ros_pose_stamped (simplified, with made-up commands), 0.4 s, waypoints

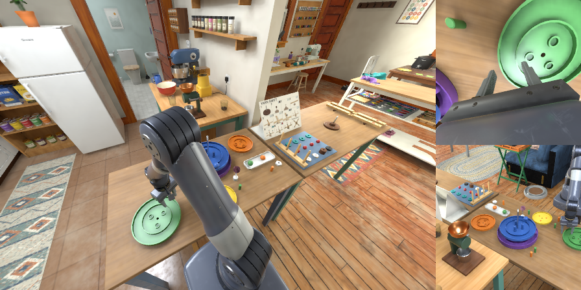R 442 146 63, -1 -1 -100, -48 88 0, 57. Base. Head -30 42. Camera 14 113 749, 64 -37 -67, -49 -87 0
pose: {position: {x: 0.4417, y: 0.1458, z: 0.0632}, orientation: {x: 0.245, y: -0.969, z: 0.002, w: 0.004}}
gripper: {position: 0.0575}
base: {forward: 0.0000, left: 0.0000, turn_left: 0.000}
head: {pan: -0.516, tilt: 0.734}

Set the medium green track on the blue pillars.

pose: {position: {x: 0.4474, y: 0.1464, z: 0.0242}, orientation: {x: 0.245, y: -0.970, z: 0.001, w: 0.003}}
